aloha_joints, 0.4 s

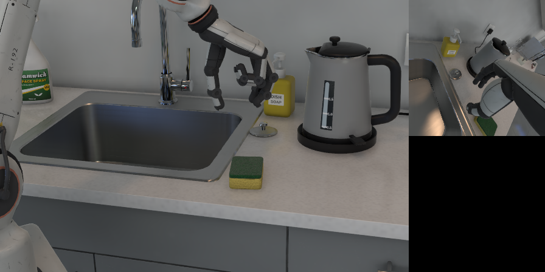R joints -32 22 91 -49 51 49, 672 292 1038, -1 0 -100, 98 -18 -1, 62, tips 21 25 177, 34 108 178, 8 108 178, -14 57 93, -30 55 84. Torso joints 521. Camera -44 -923 1514, 43 82 -37, 88 -47 -3
[-0.551, 0.383, 1.588, -0.847, 0.894, 0.857, 0.45, 0.021, 0.025, 0.177, 0.034, 0.108, 0.178, 0.008, 0.108, 0.178, -0.014, 0.057, 0.093, -0.030, 0.055, 0.084, 0.521]

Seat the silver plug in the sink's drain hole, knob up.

[-0.566, 0.615, 1.312, -0.877, 0.960, 0.877, 0.47, 0.021, 0.024, 0.177, 0.034, 0.109, 0.178, 0.008, 0.109, 0.178, -0.014, 0.057, 0.094, -0.030, 0.055, 0.084, 0.521]
